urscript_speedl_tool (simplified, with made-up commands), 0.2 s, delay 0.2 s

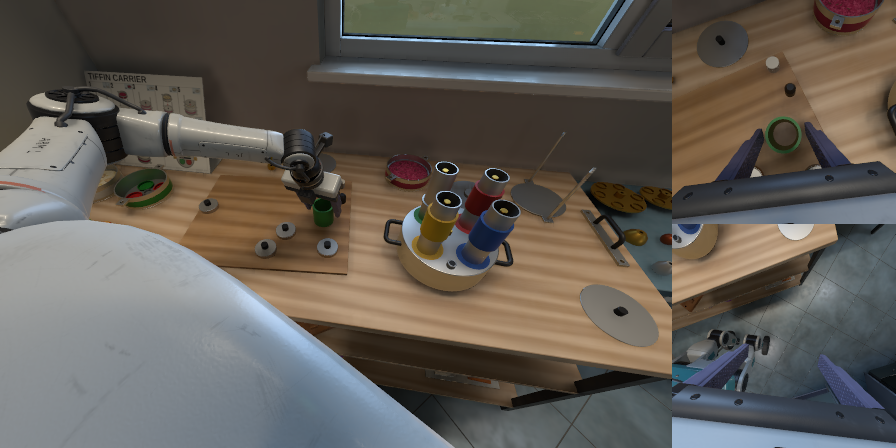R 400 252 -123, 0 100 0, 81 0 -59, 128. L -35 500 499, 13 93 35, 94 0 -35, 76. Base. Head 36 49. Camera 557, 0 75 66, 100 0 0

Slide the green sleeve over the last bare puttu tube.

right: speedl(in_tool([0.000, 0.000, 0.000, 0.00, 0.00, 0.00]), a=5)
right: rq_move(0)
left: speedl(in_tool([0.000, 0.000, 0.000, 0.00, 0.00, 0.00]), a=5)
left: rq_move(160)
set_base([0.000, 0.000, 0.00])
set_head([0.00, 0.00])
